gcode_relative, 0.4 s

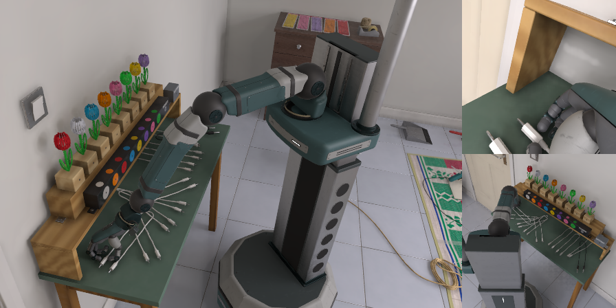R 756 -11 -4, 18 32 -93, 87 -49 0, 9, tips 17 28 106, 18 62 107, 6 43 74. Base. Camera 877 855 1040, -44 -68 -59, -86 50 7

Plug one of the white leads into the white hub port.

G91 G1 X0.0 Y0.0 Z0.0 A0.0 B0.0 C0.0 S1.5
M100 (thumb) -0.2 3.5 0.5
M100 (index) -0.2 -4.3 1.0
